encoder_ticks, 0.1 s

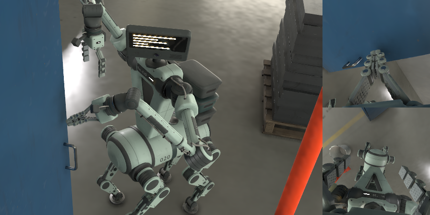R joints 148 9 -102 76 146 -102 67, 405 48 1103, 0 0 -100, 0 -100 0, 116. L joints 80 65 -37 104 -82 76 -115, 594 252 1059, 65 -55 -53, 10 -63 77, 0. Torso joints 207. Camera 1048 1328 2015, -49 -63 -61, -82 56 8
3731,2150,885,2914,3709,882,2813,116,2957,2792,1630,3233,1118,2908,741,0,207

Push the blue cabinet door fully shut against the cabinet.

3731,2150,885,2914,3708,882,2812,116,2945,2861,1670,3248,1181,2925,716,40,207
